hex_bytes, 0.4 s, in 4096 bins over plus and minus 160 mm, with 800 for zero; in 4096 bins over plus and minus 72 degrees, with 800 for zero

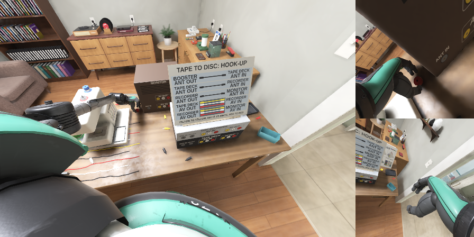R 475 99 62, 5 99 13, 33 -14 93, 44, tips 16 17 125, 24 76 125, 6 76 125, -10 40 66, -21 39 59. L -308 617 604, 2 100 0, -15 0 -99, 38, tips 15 -22 124, 24 -75 125, 6 -75 125, -10 -40 66, -21 -39 59. Base. Head 20 48. Camera 644, -1 77 64, 100 2 0

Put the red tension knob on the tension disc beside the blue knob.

8008008008008008008A98008008008008008008008008008008008008008008007FF7FB84C8008008009167F488E81A80D7D280D8007CE80C80080081A80080081A800800800800800
